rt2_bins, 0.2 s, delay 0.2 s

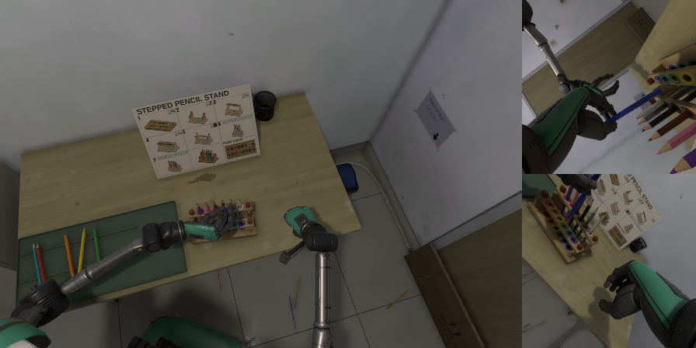R 607 -219 900, 10 -7 -99, 62 78 1, 24, tips 15 27 124, 21 66 125, 4 66 126, -13 67 122, -28 69 110. L 556 -6 967, 96 -22 -16, 24 96 13, 5, tips 15 -36 125, 24 -57 126, 7 -56 126, -11 -43 56, -22 -42 51. Base. Camera 271 -228 1937, 41 16 -90, 37 -93 1

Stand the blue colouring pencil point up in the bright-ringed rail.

0 128 128 128 128 128 128 191 128 128 128 128 128 128 128 128 128 128 128 128 128 128 128 130 124 120 125 126 131 255 128 128 128 128 128 128 128 128 128 128 128 128 128 128 128 128 128 128
